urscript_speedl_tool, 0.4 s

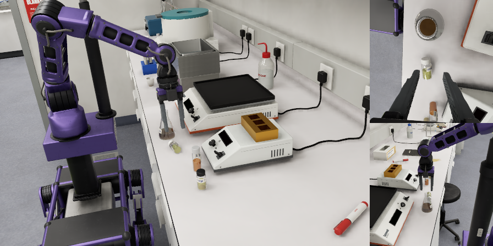R -81 536 1088, 4 99 -15, 96 0 28, 45. Camera 615, -4 44 90, 100 9 0

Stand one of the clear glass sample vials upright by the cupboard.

speedl(in_tool([0.013, -0.017, 0.023, 0.00, 0.02, 0.02]), a=5)
rq_move(110)
